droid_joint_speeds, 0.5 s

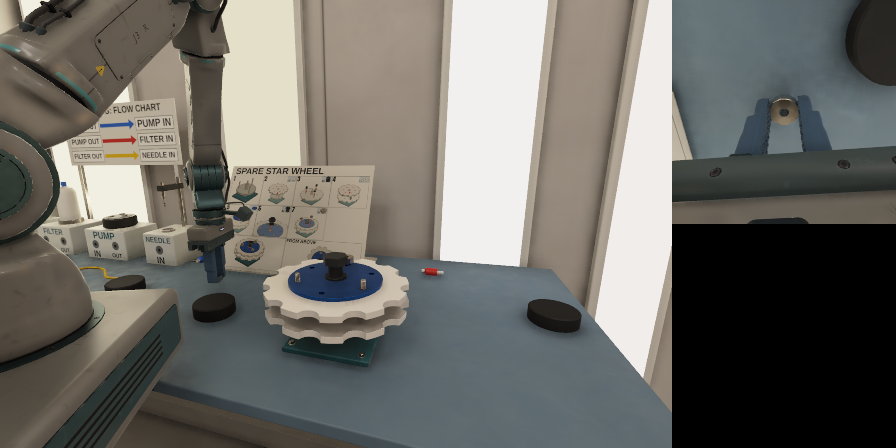R joints 39 39 30 127 -45 26 -48, 445 -92 899, 0 0 -100, -97 24 0, 24. Torso joints 600. Base. Camera -270 -328 1172, 97 -5 -23, -6 -100 -2

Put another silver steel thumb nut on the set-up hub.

[0.70, -0.41, 0.23, 0.27, 0.39, 0.07, -0.34, 1.00, 0.000, 0.000, 0.000, 0.000]
